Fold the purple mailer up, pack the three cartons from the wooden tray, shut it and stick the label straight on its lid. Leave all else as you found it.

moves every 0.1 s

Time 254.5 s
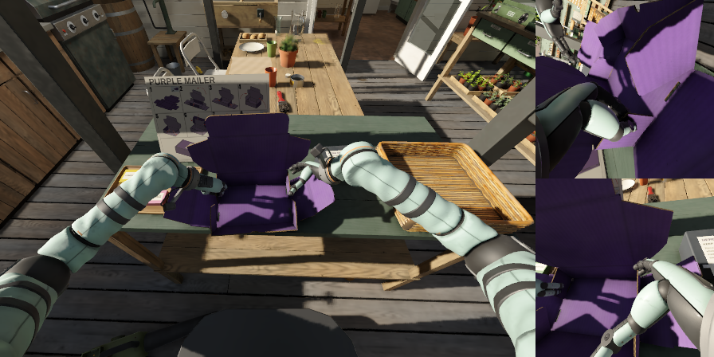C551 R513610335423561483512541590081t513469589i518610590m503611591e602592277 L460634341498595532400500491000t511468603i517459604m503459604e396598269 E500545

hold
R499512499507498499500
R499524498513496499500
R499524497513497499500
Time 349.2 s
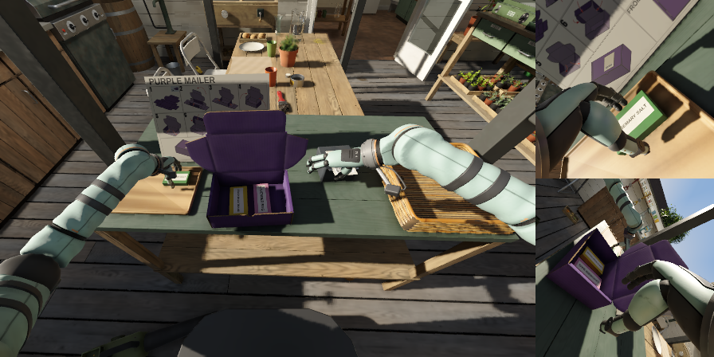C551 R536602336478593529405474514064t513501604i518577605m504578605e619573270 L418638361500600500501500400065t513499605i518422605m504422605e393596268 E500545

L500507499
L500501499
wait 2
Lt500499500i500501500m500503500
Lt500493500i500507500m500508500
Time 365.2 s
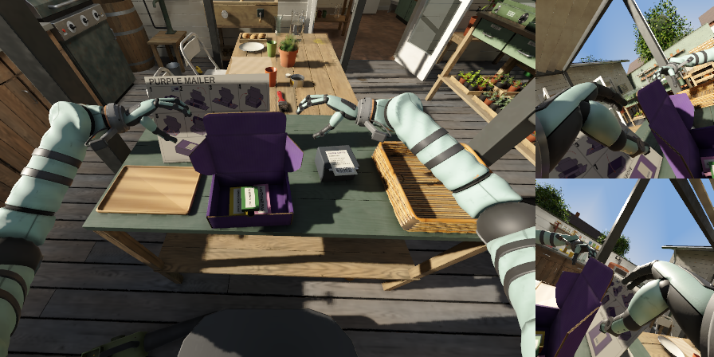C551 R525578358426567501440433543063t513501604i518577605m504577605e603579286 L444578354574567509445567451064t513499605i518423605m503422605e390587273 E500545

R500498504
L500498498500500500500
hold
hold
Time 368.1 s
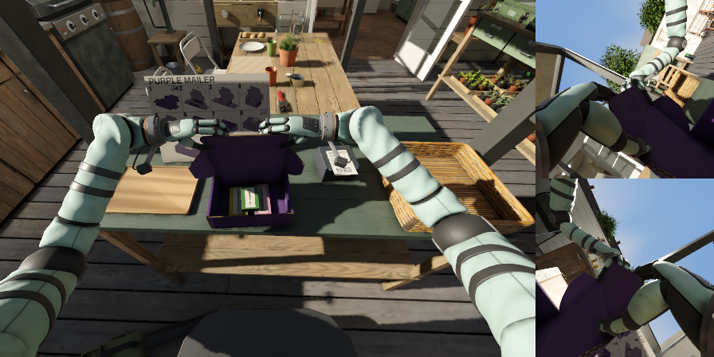C551 R503583346429565526430431480064t515501604i517578605m504577605e591590286 L468582344568565534428568513064t515499604i517422605m503422605e401599273 E500545

R500503487519498498500t496500500 L502503487519501503500t496500500
R500504488519499498500 L502504487519501503500t495500500i502500500
R500505489519499499500t495500500 L501505488518502503500
R500506489519498499500 L501506489518502503500t494500500
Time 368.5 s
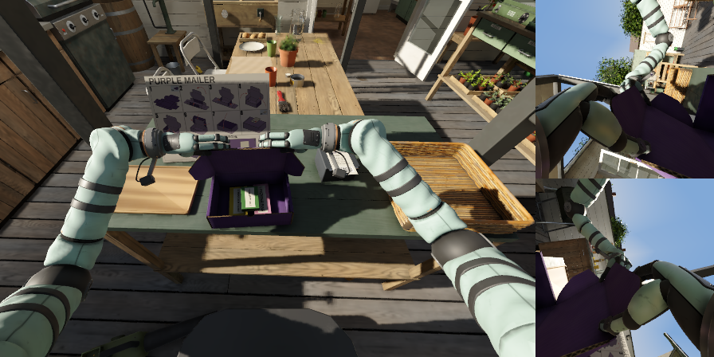C551 R503585342429556543429441461063t515501605i517577605m504577605e592596281 L468584339566556550426559532064t515499604i517423605m503422605e403605267 E500545

R500507490518496499500t494500500i502500501 L501507490519503502500
R500508490518495500500 L501508491519505502500t494500500
R501509491519496500500t495499499 L500509492518505502500
R501510492519497500500 L500510493518503502500
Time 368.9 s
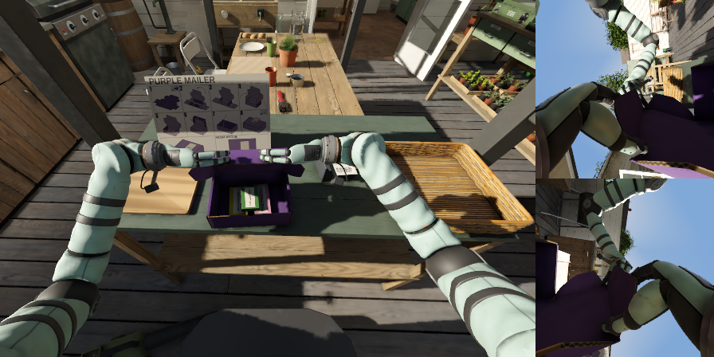C551 R503588338427543553432455442062t512502605i517578606m504577605e590603276 L468588336568542560427545551062t512497605i518422605m503422605e406610262 E500545

R500511493518498499500t500502500i501500500m500499500 L500510493518502502500
R500512493518498499500t501507500i501496500m500497500 L501511494518502503500t497502499
R500517496518498499500t502508501i501495500 L501517497518502503500t498503499
R500521499517498500500t501504500i501496500m500499500 L500521499517502502500t498504499
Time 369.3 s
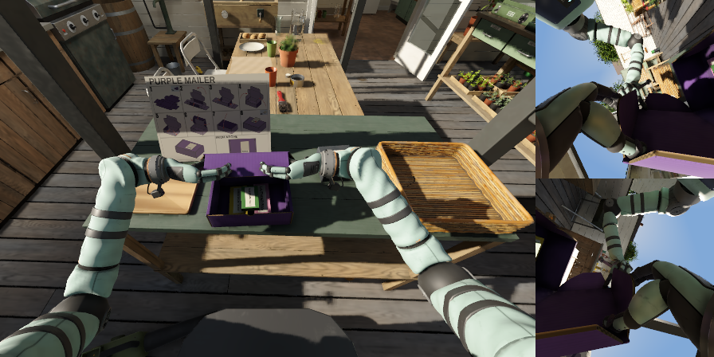C551 R503594337426527561433472431054t512508605i517576606m504575605e587609270 L468594335568527568427527562063t509498604i518422605m503422605e411615257 E500545

R500516500512499500500t501494499i501501499m500502500 L500516500512501501500t500504500i501501501
R500507500505501499500t500492499i502502499 L501506500505499501500t502501501
R500492500495502499500t500493500i502503500 L501490499495498500500t503499501
R500479499486501500500 L501478499486499499500
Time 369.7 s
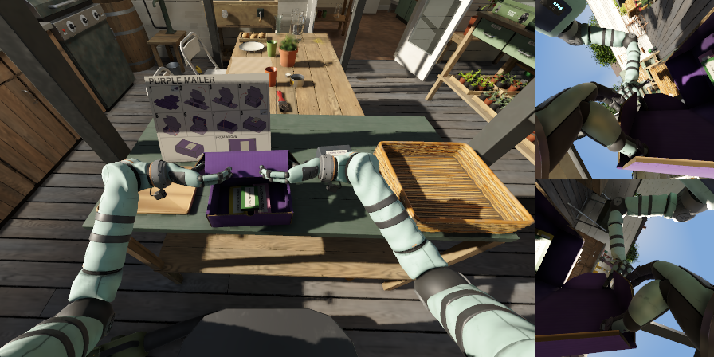C551 R503595337426527562432473431064t513501604i518579605m504577605e585611268 L468594335567526569426526562064t511500605i519423606m503422605e413617255 E500545

R500479500483501501500 L500479501483499497500t502499500
R500485502483503502500 L500485502483497496500i500500499
R500488503482504503500i501499500 L500489503483496495500
R500489503482504504500 L500490503483496494500i499500500e498496506
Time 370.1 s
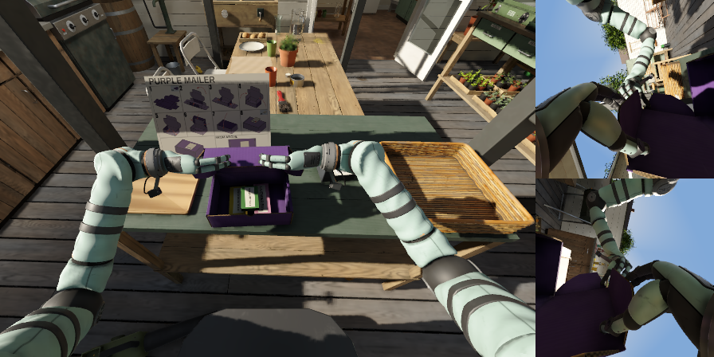C551 R503589338428540556431454444064t513501605i518579605m504577605e589606272 L468589336566540563426546549064t512499605i519423605m503422605e408613258 E500545

R500490503483504504500 L500490503483496494500i499500500e498496506
R501490504484504504500i500499500e506490507 L499490503483496495500i499500500e496494506
R506490504484504504500 L494489503485496495500
R513489503486504503500i500499500 L487489502487496496500
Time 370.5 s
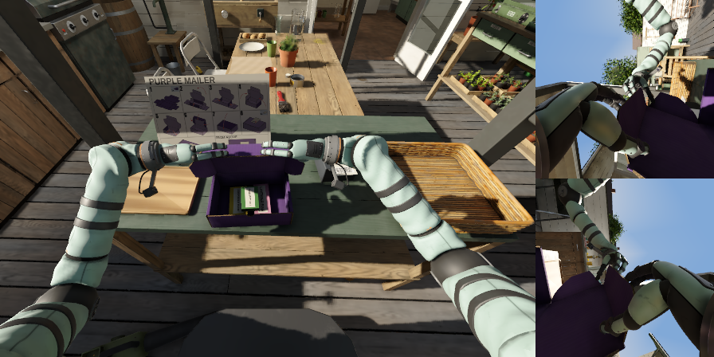C551 R505586340428550549431438462064t513501605i518578605m504577605e592603274 L466585337566549556428562531064t513499605i518423605m503422605e406611260 E500545

R521489502490503502500 L479490501490497497500
R528491502494502501500 L473491500494498498500
R532496502498500500500i499500500 L469495498498500500500
R531499501501498499500 L469499498501502502500
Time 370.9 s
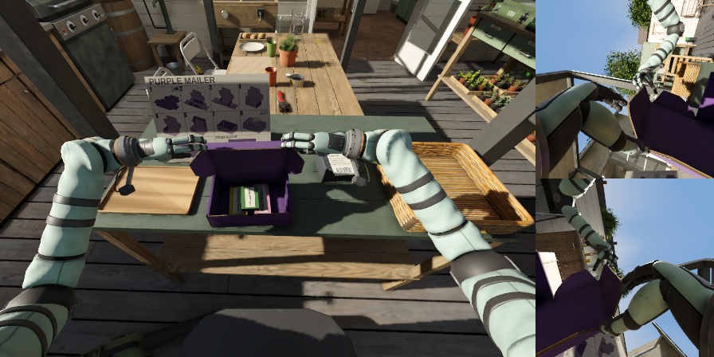C551 R517584341429553546431435468064t513501605i518578605m504577605e599599273 L454583337566553553428565525064t513499605i518423605m503422605e399607259 E500545

R519500500502498499500 L481499499
L494499499
R501499500 L499499499501500500500
hold
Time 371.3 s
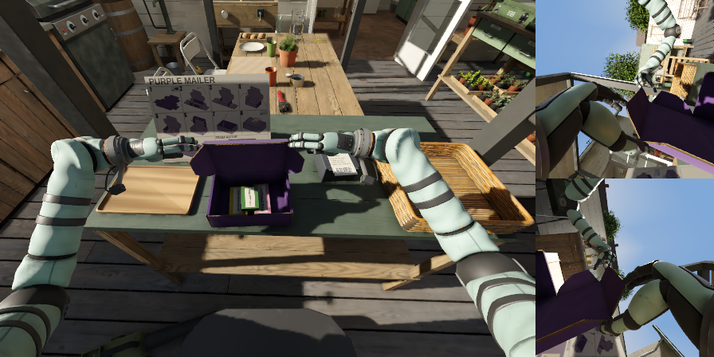C551 R521584341428553546431436467064t513501605i517578605m504577605e601599271 L451583337566552553428564527064t513499605i518423605m503422605e397605258 E500545

hold
hold
hold
R500498498
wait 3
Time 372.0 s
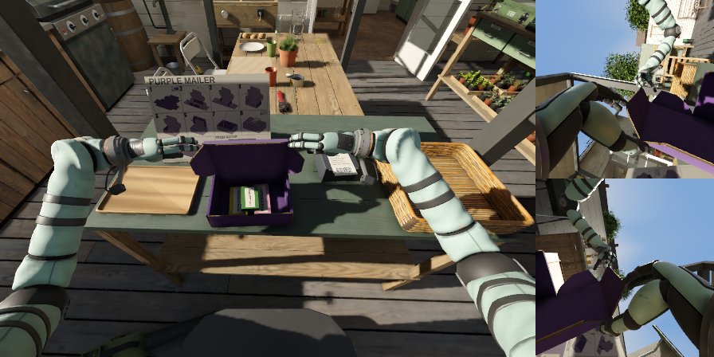C551 R520584341428553546431436466064t513501605i517578605m504577605e601599271 L451583337566552553428564527064t513499605i518423605m503422605e397606258 E500545

R500498504492499501500t500494500i500506500m500507500 L501498505492502499500t500506500i500494500m500494500
R499497509484497502500 L501497510485504497500
R498498512482496502500 L501497513482505497500i500495500
R498499513482497502500 L502499514482505497500
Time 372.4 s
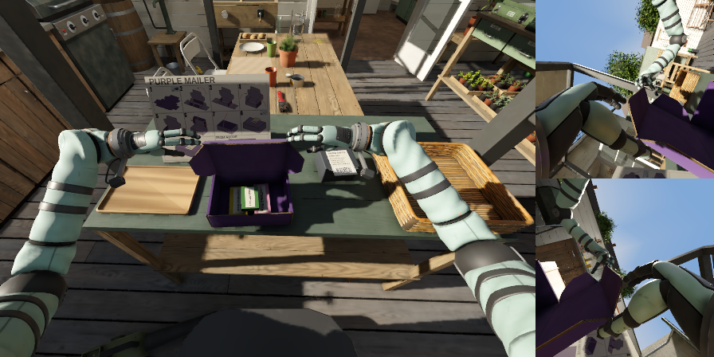C551 R520583344426558533434429477076t513495605i518584605m504583605e600595277 L451583341571559540431570518075t512505605i518417605m503417605e395601264 E500545

R497501512481497502500 L503501513482505497500
R495503510482497502500 L504502511483504497500
R492506507486498502500 L507506509486503497500
R490509504490499501500 L510509506490501498500
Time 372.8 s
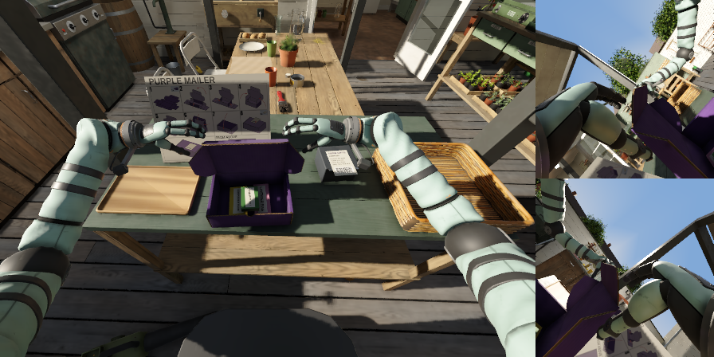C551 R518585348423562515436423492077t513495605i518584605m504584605e596592282 L453585345575563521435576505076t512505605i518416605m503417605e397596272 E500545

R487507498493507499500e493512496 L513507499493493500500
R485503490496514498500e502516485 L515503492496486501500
R484501485500514499500 L517501487499485501500
R483501485502510500500 L519501486501487500500
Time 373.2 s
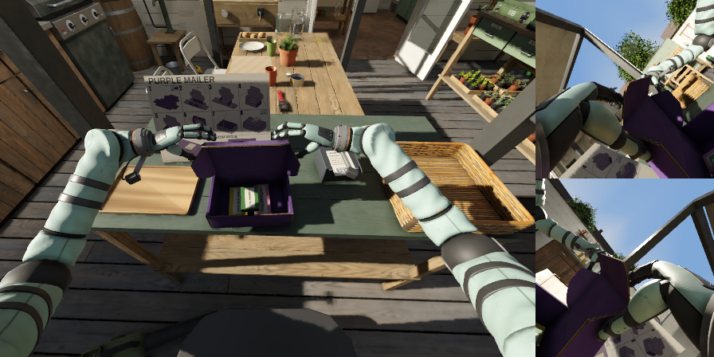C551 R512588346426564519436424507078t512494604i518584605m504584605e596596278 L458588344573564524436576490077t512506604i518416605m503417605e397601265 E500545

R487502489502505500500t501502500 L516502489502492499500
R493501494502502500500t502503500 L510501493502498500500
R497501497 L505500497t502497501
Rt502504501
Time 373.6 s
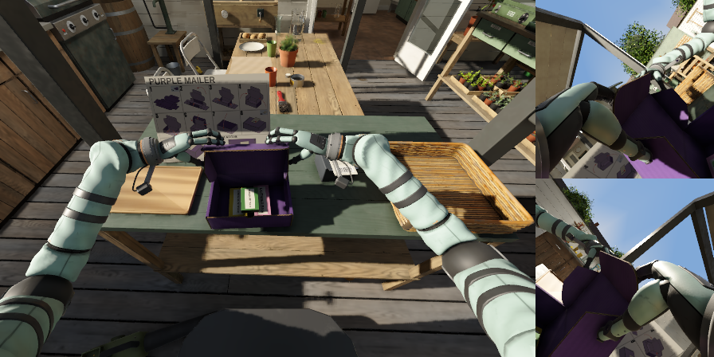C551 R507590343428564526436424509078t512493604i518584605m504584605e596598276 L464589341570564532437576486078t511507604i518416605m503417605e397604262 E500545

R499498499t502504501 Lt503496501
L501499498
Rt502504501 Lt503496500
Rt502505501
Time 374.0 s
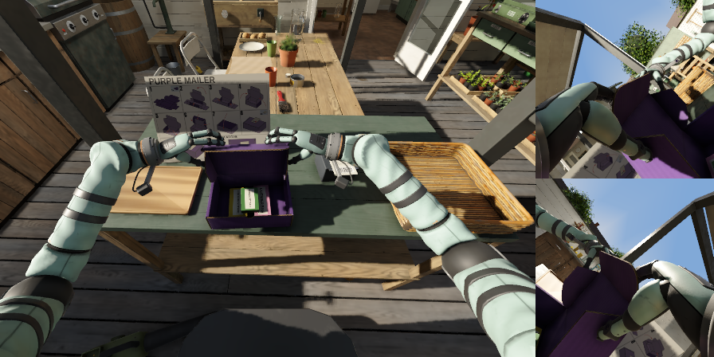C551 R507589343428564526436424509078t512493604i518584605m504584605e596598276 L464589341570564532437576486077t512506604i518416605m503417605e397604262 E500545

Lt503496500
hold
Rt503505501 Lt502496501
Rt503504502
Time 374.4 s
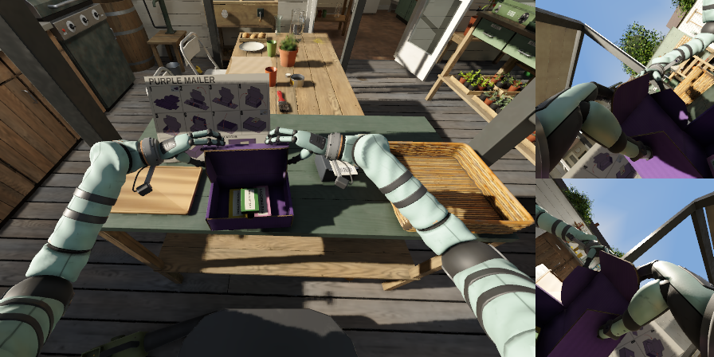C551 R507589343428564526436424509076t512495604i518584605m504584605e596598276 L464589341570564532437576486076t513505604i518416605m503417605e397604261 E500545

hold
hold
Rt502504501
hold
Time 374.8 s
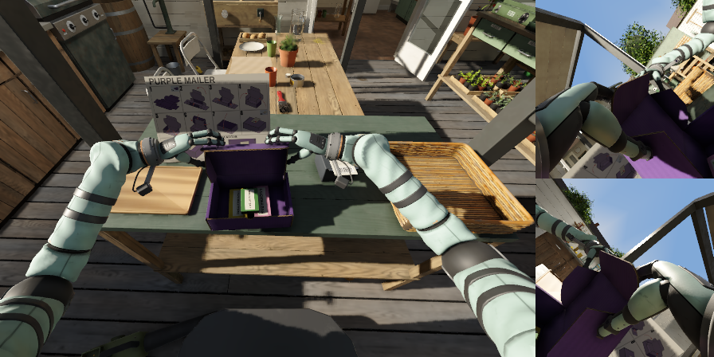C551 R507589343428564526436424509075t513496605i518584605m504584605e596598276 L464589341570564532437576486076t513505604i518416605m503417605e397604262 E500545

Rt502503500 Lt501497502
hold
R499501492502497499500 L502501493502502501500
R499504482504493497500t501502500 L503504483504506503500
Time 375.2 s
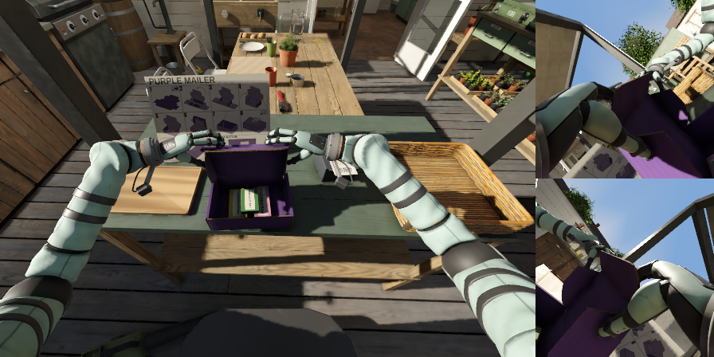C551 R507590342428564525435424507075t513496605i518584605m504584605e596599276 L464590340570564532436576487075t513505605i518416605m503417605e397604261 E500545

R499507476507490496500 L503508477506509504500
R500511476509489497500 L503511475509511504500
R500514477509488498500 L502514476509512503500t501498500
R500516478509487498500 L502516478509513503500i500502501m500501500
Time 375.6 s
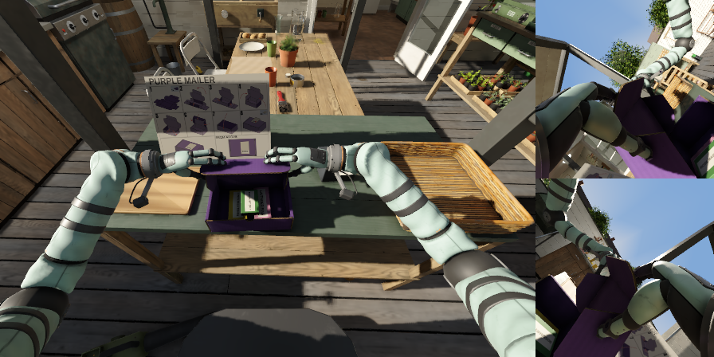C551 R507595333427565522432428487076t513495604i517584605m504584605e596601272 L465595330570565529431572506075t513504605i517416605m503417605e397606257 E500545

R500518480508487497500i501499500 L502518480509513504500t500495501i500505501m500502500
R500519482508488496500 L502519481508512505500
R501519484508489496500 L501519484507511505500t500494501m500502500
R500517486506490496500 L501517487506510504500
